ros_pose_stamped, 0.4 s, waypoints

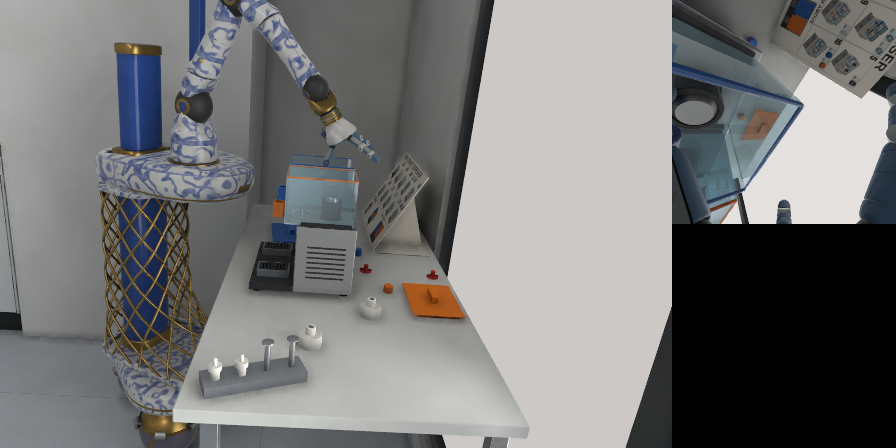R 561 132 1024, 50 27 -82, 72 40 57, 142, tips 0 -111 126, 95 55 129, -96 56 128. Base. Camera 1162 -1249 1349, -41 86 -32, 89 45 9
pose: {position: {x: 0.5608, y: 0.1318, z: 1.0236}, orientation: {x: 0.486, y: 0.822, z: 0.253, w: 0.154}}
gripper: {position: 0.1421}
thumb: {thumb_x: 0.0000, thumb_y: -0.1109, thumb_z: 0.1261}
index: {index_x: 0.0947, index_y: 0.0547, index_z: 0.1292}
middle: {middle_x: -0.0960, middle_y: 0.0556, middle_z: 0.1285}
base: {forward: 0.0000, left: 0.0000, turn_left: 0.000}

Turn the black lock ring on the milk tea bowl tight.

pose: {position: {x: 0.5935, y: 0.1496, z: 1.0234}, orientation: {x: 0.485, y: 0.820, z: 0.262, w: 0.156}}
thumb: {thumb_x: 0.0000, thumb_y: -0.1155, thumb_z: 0.1201}
index: {index_x: 0.0953, index_y: 0.0550, index_z: 0.1288}
middle: {middle_x: -0.0952, middle_y: 0.0556, middle_z: 0.1291}
base: {forward: 0.0000, left: 0.0002, turn_left: 0.001}
